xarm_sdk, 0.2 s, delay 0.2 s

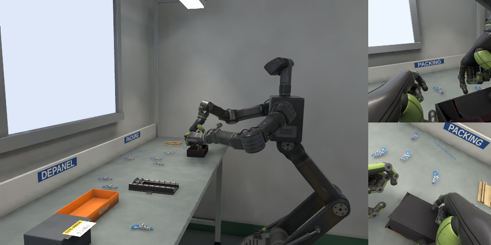R 511 29 84, -35 25 -90, 93 2 -35, 42, tips 16 9 119, 14 88 120, 7 44 74, -10 41 66, -22 39 60. L 531 136 83, 38 -60 -70, -89 -3 -46, 27, tips 16 -18 107, 16 -76 108, 7 -44 74, -10 -41 65, -22 -40 59. Base. Camera 170 1749 444, 24 -96 -14, -97 -25 1
right.set_servo_cartesian([511.5, 28.7, 83.8, -158.6, -13.8, 85.8])
right.set_gripper_position(374)
right.move_thumb(16.2, 8.6, 118.6)
right.move_index(14.3, 87.8, 119.9)
right.move_middle(6.6, 43.8, 73.7)
right.move_ring(-9.9, 40.7, 65.6)
right.move_little(-21.6, 38.7, 60.0)
left.set_servo_cartesian([530.5, 135.8, 82.7, -146.6, -33.1, -108.2])
left.set_gripper_position(237)
left.move_thumb(16.0, -17.9, 106.6)
left.move_index(16.5, -75.5, 107.6)
left.move_middle(6.6, -43.9, 73.5)
left.move_ring(-9.8, -41.1, 64.6)
left.move_little(-21.6, -39.5, 59.0)
base.move(0.0, 0.0, 0.0)

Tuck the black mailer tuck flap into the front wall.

right.set_servo_cartesian([506.6, 28.0, 71.9, -166.9, -14.5, 87.8])
right.set_gripper_position(358)
right.move_thumb(13.2, 9.3, 117.7)
right.move_index(15.5, 85.6, 119.8)
right.move_middle(6.6, 43.8, 73.8)
right.move_ring(-9.9, 40.8, 65.8)
right.move_little(-21.4, 38.6, 59.9)
left.set_servo_cartesian([533.6, 127.3, 111.8, -146.6, -33.1, -108.1])
left.move_thumb(16.0, -18.0, 106.6)
left.move_index(17.1, -75.8, 107.8)
left.move_middle(6.6, -43.7, 73.4)
left.move_ring(-9.8, -40.4, 66.2)
left.move_little(-21.3, -39.5, 58.7)
base.move(0.1, 0.0, 0.0)
